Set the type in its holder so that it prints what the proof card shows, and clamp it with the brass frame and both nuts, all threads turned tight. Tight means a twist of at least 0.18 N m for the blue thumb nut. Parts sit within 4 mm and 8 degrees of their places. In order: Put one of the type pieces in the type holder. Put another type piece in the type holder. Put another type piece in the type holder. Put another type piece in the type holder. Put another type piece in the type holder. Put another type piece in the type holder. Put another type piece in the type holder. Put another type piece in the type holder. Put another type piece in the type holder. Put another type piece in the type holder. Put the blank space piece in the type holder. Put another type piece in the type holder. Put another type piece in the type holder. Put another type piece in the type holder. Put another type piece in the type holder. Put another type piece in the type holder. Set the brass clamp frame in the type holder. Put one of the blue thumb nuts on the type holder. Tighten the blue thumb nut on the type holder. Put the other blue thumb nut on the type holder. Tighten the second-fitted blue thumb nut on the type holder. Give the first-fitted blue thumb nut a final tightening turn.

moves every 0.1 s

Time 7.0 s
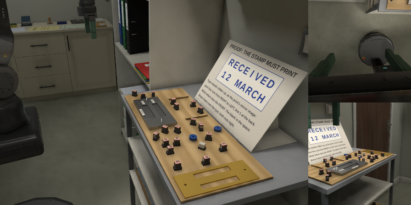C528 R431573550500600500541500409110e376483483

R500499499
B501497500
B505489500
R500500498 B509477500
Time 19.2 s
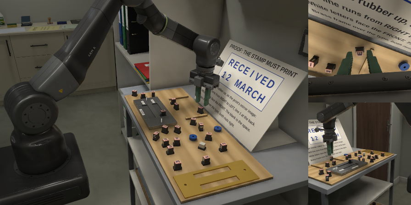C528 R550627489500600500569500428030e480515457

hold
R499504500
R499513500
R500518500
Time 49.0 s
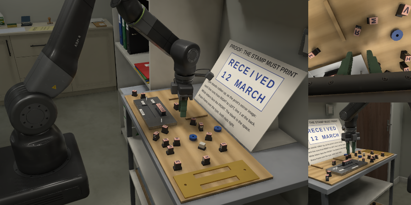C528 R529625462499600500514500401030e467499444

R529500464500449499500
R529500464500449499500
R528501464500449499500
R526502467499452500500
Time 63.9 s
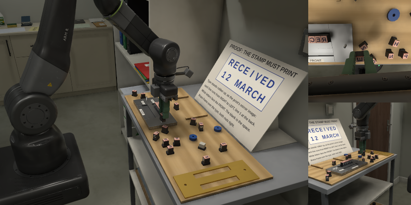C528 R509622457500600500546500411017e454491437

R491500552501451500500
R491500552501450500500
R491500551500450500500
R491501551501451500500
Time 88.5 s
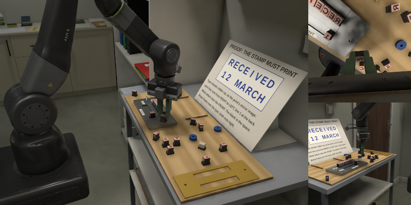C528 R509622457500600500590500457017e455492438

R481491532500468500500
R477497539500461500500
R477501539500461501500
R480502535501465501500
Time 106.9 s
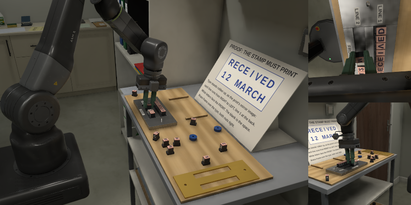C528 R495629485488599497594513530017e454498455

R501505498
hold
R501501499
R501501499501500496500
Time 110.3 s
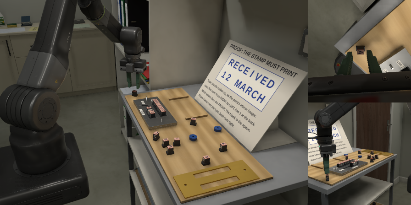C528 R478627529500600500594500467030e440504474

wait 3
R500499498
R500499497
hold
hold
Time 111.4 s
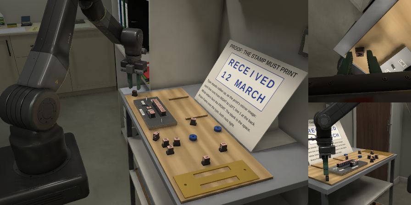C528 R479629529500600500591500458030e441505475

R501514500
R500512499
R499509499
R499505499
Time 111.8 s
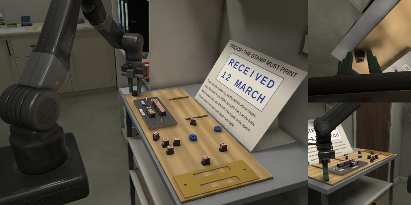C528 R479634529500600500591500458030e442508478

hold
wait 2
R500499499500500500482
hold
hold
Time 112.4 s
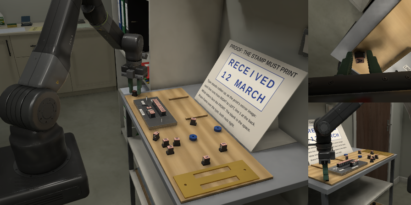C528 R479635529500600500591500458029e442508478

hold
hold
hold
R499495499
R499488499
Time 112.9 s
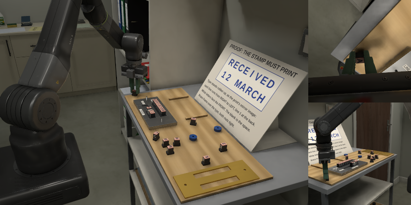C528 R479633529500600500591500458017e442508478

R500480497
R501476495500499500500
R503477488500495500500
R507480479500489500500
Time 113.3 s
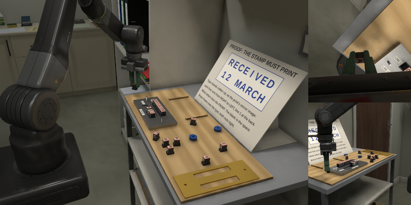C528 R480624526500600500593500463017e440503472

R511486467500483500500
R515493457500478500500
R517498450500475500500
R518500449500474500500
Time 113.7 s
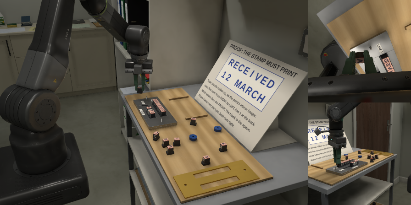C528 R487622508500600500600500495017e443497462

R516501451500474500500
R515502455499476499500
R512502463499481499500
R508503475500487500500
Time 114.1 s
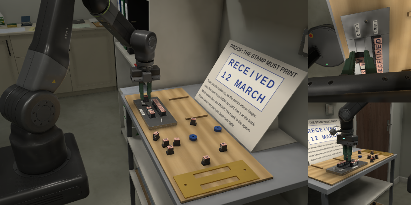C528 R493623491500600500597500526017e446494454

R505502486500493500500
hold
hold
R499499499
hold
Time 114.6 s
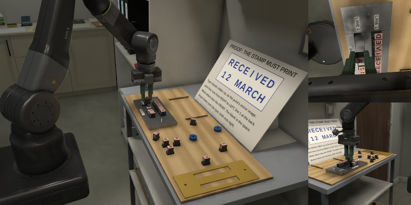C528 R494623489500600500595500530017e447494452

R500503499500499502500
R501511498499499505500
R501515498497500508500
R501513498497500508500
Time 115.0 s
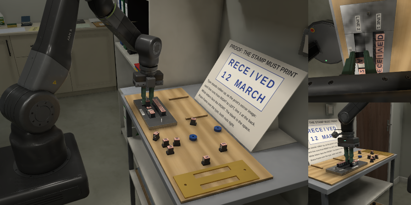C528 R494627488493600498595507530017e451497455

R501509498498500506500
R500506498
R500503498
R501501499
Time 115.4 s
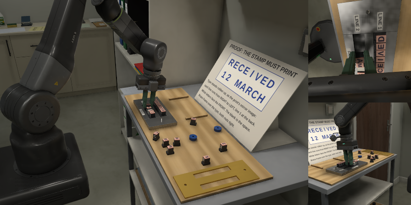C528 R495631488488599496594513530017e454499458

R501500499501500498500
R500501499502500494500
R499502498503500492500
R499503497503500492500
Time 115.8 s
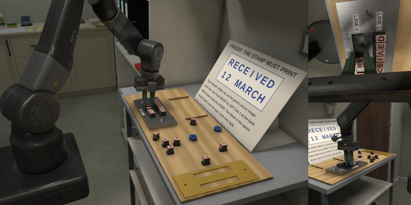C528 R495631488495600498595506530017e452498457

R499503497502500494500
hold
hold
hold
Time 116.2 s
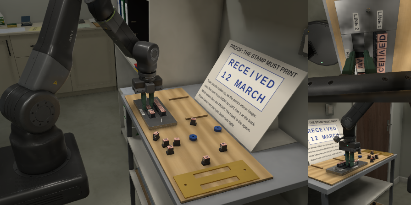C528 R495632487500600500595500531017e451498457

R500500499500500500513
hold
hold
hold
hold
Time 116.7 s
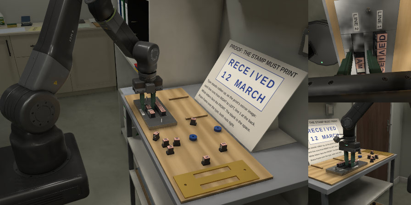C528 R495632487500600500595500531030e451498457

hold
R499495499
R499488499
R501483498
R503483497500501500500
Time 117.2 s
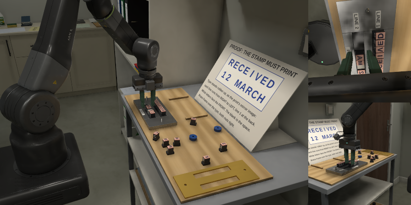C528 R495628487500600500595500531030e449496455

R511487493500505500500
R521494488500510500500
R534498481500515500500
R545500475500519500500
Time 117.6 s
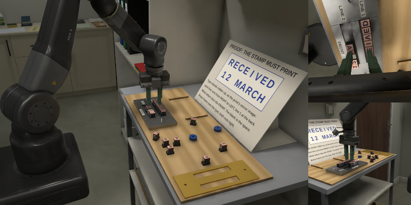C528 R504625483500600500598500518030e453496451

R552500471500522500500
R553500470500523500500
R550501471500522499500
R546502474500520499500
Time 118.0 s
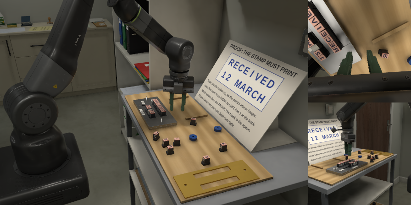C528 R526625470499600500599501485030e466500447

R537503479500516499500
R525503485500511500500
R514502492500506499500
R505500497499503499500
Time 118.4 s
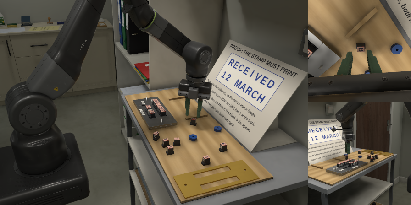C528 R538627464500600501595500468030e474504445

hold
R499499500500500500500
hold
hold
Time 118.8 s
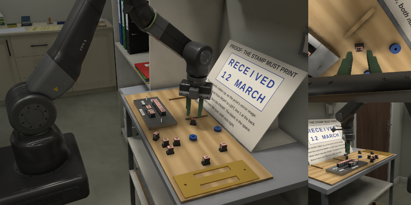C528 R538627464500600500594500467030e474504445

R499509500
R499518500
R500519500
R500513500
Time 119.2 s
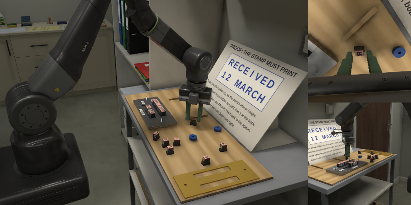C528 R538633464500600500594500467030e477507446

R499507500
hold
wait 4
R499499500
hold
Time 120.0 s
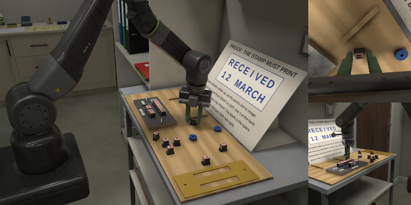C528 R538634464500600500594500467030e477508447

hold
hold
R499499500500500500482
hold
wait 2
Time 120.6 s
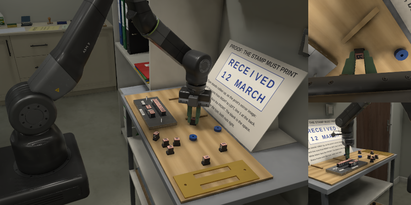C528 R538634464500600500594500467017e477508447

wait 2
R500496499
R500489499
R498481500500502500500
R496476501500504500500
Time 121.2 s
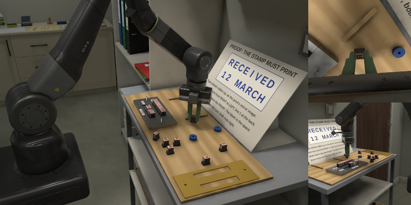C528 R538630464500600500594500466017e475506446

R493476504500510500500
R487480507500520500500
R479487512500531500500
R473494516500541500500
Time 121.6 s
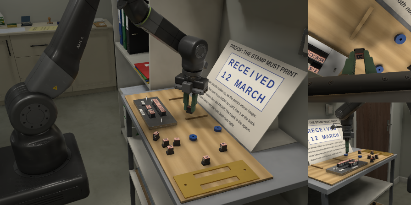C528 R533622467500600500581500441017e468501445

R469498518500547500500
R468499519500549500500
R468499519501550500500
R468500518501550500500
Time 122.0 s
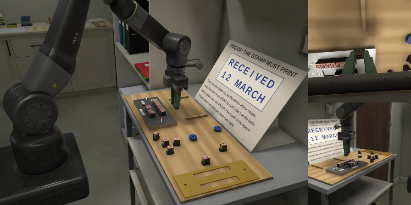C528 R520622476501600500523500403017e460497448

R468500518501550500500
R468500518500550501500
R468500519500550501500
R468500518500550500500
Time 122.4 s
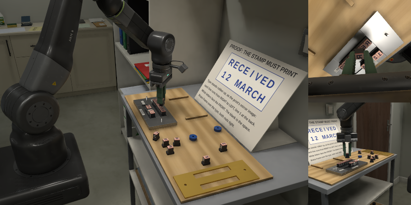C528 R506622484500600500452500412017e453495451

R470501517501548500500
R472502516501544500500
R477502513500535500500
R484501508500525500500
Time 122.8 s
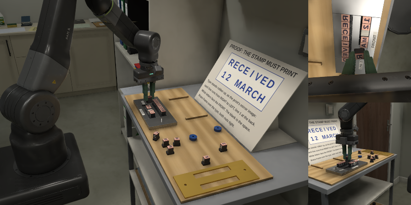C528 R495623491500600500410500457017e447494453

R491501504501514500500
R497500501501506500500
hold
R500499499
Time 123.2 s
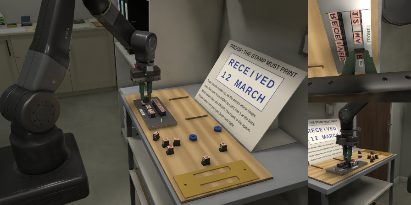C528 R493623492500600500405500469017e446494454

hold
R500503499499500502500
R500510499498500506500
R501514498497500508500
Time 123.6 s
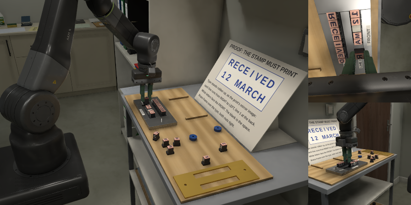C528 R493626492495600498405494470017e448496456

R501513498497500508500
R501509498498500506500
R500506498
R500504497
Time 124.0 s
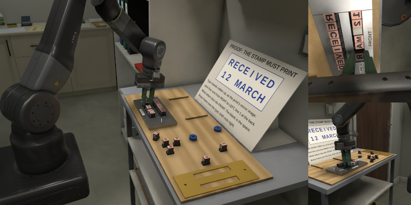C528 R493630492488599496406487470017e453500459

R501501498
R501500499501500498500
R500501499502500494500
R500502498503500492500
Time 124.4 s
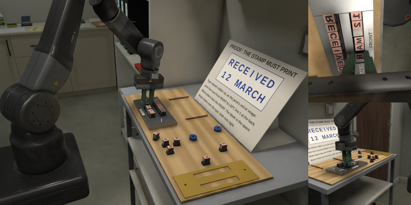C528 R494631491493600497405493470017e453499459

R499503498503499492500
R499503498502500494500
R499501498501500497500
hold
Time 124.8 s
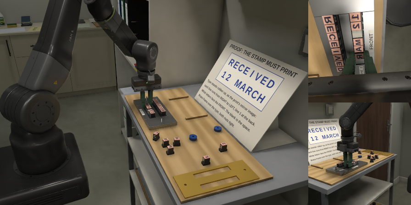C528 R494632491500600500405500469017e450498458

hold
hold
R500500499500500500513
hold
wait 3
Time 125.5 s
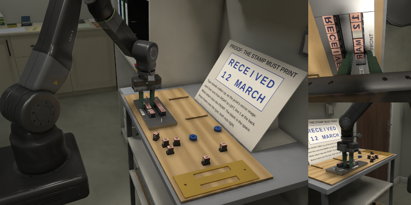C528 R494632491500600500405500469030e450498459

hold
R499495499
R499488499
R500483498
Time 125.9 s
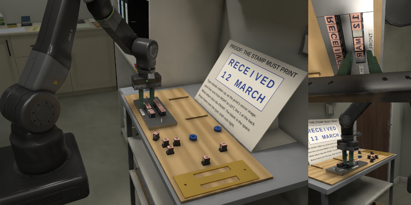C528 R494629491500600500405500469030e449497457

R500483495500498500500
R501488486500495500500
R504494475500490500500
R507498461500485500500
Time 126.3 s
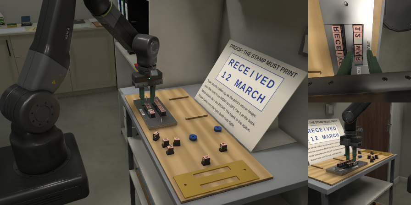C528 R495625483500600500409500459030e448494452

R508499449500480500500
R509500441500477500500
R510500439500476500500
R509501441500477500500
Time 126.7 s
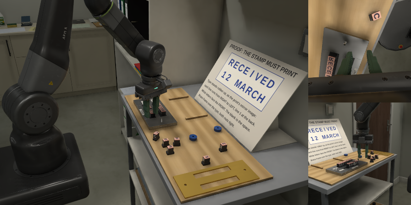C528 R499625459500600500427500431030e450491441

R508502447500479499500
R506503457499483499500
R505503470499488500500
R503502483499493500500
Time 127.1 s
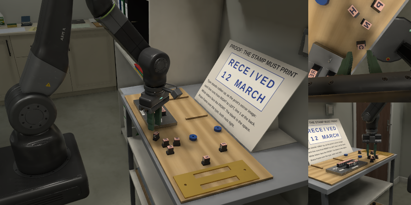C528 R502627443500600501444500417030e453490433

R501501493
hold
hold
hold
R500509500
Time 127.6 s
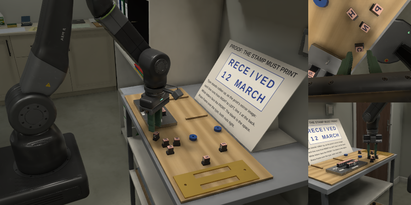C528 R502627442500600500445500416030e453490433

R500518499
R500519499
R500513500
R499507500
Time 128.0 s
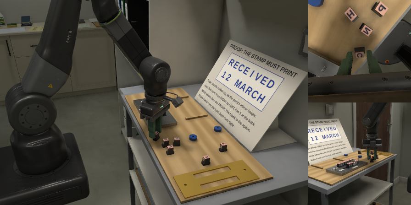C528 R502634442500600500445500416030e459493436

hold
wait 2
R499499499500500500482
hold
hold
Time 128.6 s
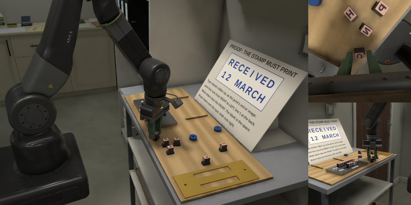C528 R502634442500600500445500416030e460493436

hold
hold
hold
R499496500
R500489500
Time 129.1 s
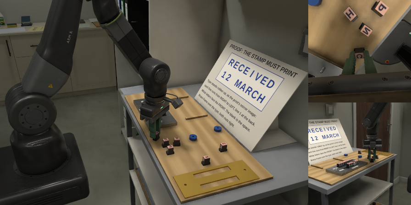C528 R502634442500600500445500416017e459493436

R499482502500501500500
R498476504500502500500
R496476514500505500500
R494480527500509500500
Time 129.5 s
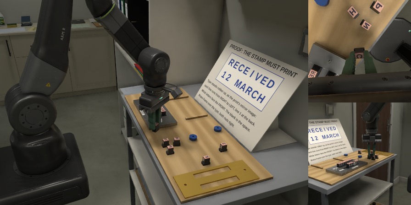C528 R501625445500600500442500419017e452489433

R492488542500515500500
R489495555501520500500
R488499563501523500500
R487500566501524500500
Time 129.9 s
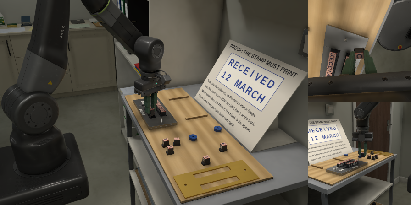C528 R497622466500600499422500437017e447490441

R487501564501523500500
R488502558501521500500
R491503547501517500500
R493503532501512501500
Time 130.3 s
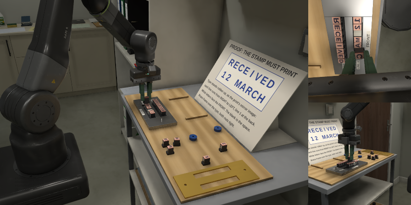C528 R493623491500600499407500463017e446494453

R496502517501507501500
R498500506501503500500
hold
hold
